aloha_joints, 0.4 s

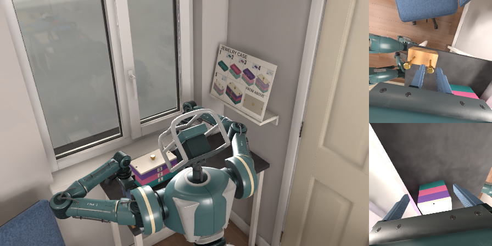R joints 93 32 -81 64 -77 95 113, 574 -185 164, -5 27 -96, -98 -18 0, 110. L joints 91 62 -78 133 99 -100 -11, 323 219 138, 0 1 -100, 99 12 0, 28. Torso joints 254. Base. Camera -859 457 1240, 78 -36 -52, -43 -90 -2
[1.586, 1.076, -1.360, 2.323, 1.731, -1.739, -0.188, 0.25, 1.631, 0.561, -1.415, 1.110, -1.352, 1.659, 1.978, 1.00, 0.254, 0.000, 0.000, 0.000]

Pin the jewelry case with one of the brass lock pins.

[1.567, 1.080, -1.369, 2.328, 1.707, -1.725, -0.189, 0.24, 1.631, 0.561, -1.415, 1.109, -1.352, 1.659, 1.978, 1.00, 0.254, 0.000, 0.000, 0.000]
